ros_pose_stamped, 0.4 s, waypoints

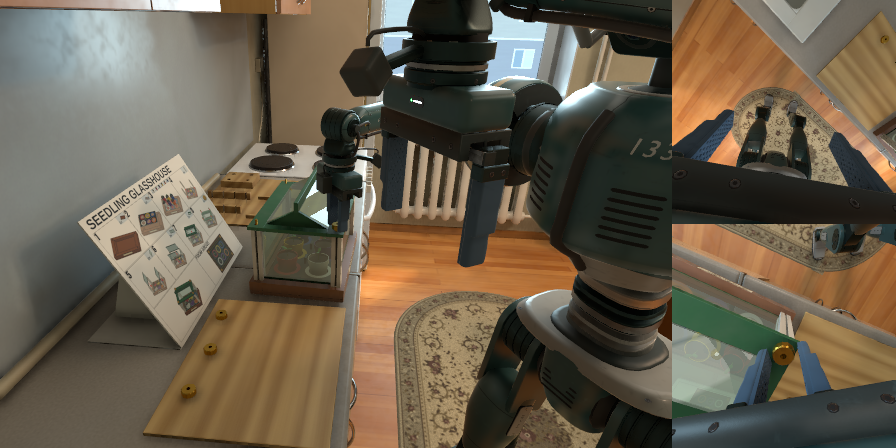R 271 -430 195, 1 0 -100, -9 100 0, 32. L 414 53 430, 0 0 -100, 0 -100 0, 110. Base. Camera 645 347 596, -39 -82 -42, -91 42 2
right_pose: {position: {x: 0.2707, y: -0.4297, z: 0.1948}, orientation: {x: -0.044, y: 0.999, z: 0.001, w: 0.003}}
right_gripper: {position: 0.0319}
left_pose: {position: {x: 0.4137, y: 0.0533, z: 0.4301}, orientation: {x: 1.000, y: 0.001, z: 0.000, w: 0.000}}
left_gripper: {position: 0.1100}
base: {forward: 0.0000, left: 0.0000, turn_left: 0.000}

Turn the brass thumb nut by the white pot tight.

right_pose: {position: {x: 0.2702, y: -0.4301, z: 0.1959}, orientation: {x: 0.009, y: 1.000, z: -0.002, w: -0.002}}
right_gripper: {position: 0.0000}
left_pose: {position: {x: 0.4135, y: 0.0532, z: 0.4298}, orientation: {x: 1.000, y: 0.001, z: 0.000, w: 0.000}}
base: {forward: -0.0001, left: -0.0001, turn_left: 0.000}
